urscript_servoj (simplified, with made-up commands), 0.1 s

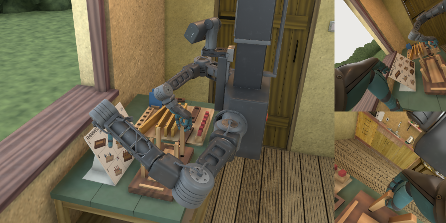R joints 88 50 -96 123 120 -96 -107, 301 -167 208, 1 0 -100, -100 0 -1, 14, tips 14 30 124, 23 60 125, 5 59 125, -10 43 55. L joints 95 85 -73 107 128 -68 -37, 470 328 433, 13 -23 -96, -48 84 -26, 96, tips 15 12 123, 21 -106 124, 4 -106 125, -13 -107 122. Torso joints 397. Base. Camera -53 1332 1104, 25 -85 -46, -96 -28 0
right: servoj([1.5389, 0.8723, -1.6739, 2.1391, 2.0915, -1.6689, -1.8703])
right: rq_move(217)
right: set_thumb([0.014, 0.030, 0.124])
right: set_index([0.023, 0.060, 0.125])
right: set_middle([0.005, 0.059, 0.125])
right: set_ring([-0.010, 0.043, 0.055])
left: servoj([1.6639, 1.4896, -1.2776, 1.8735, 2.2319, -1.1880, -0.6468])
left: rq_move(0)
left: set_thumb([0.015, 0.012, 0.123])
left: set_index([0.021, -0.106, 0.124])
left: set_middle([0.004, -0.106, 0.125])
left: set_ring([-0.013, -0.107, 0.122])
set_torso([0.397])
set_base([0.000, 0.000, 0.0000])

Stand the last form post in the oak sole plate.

right: servoj([1.5171, 0.8680, -1.6855, 2.1351, 2.0636, -1.6557, -1.8793])
right: rq_move(255)
right: set_thumb([0.015, 0.052, 0.116])
right: set_index([0.022, 0.050, 0.121])
right: set_middle([0.005, 0.047, 0.120])
set_base([0.000, 0.000, 0.0001])
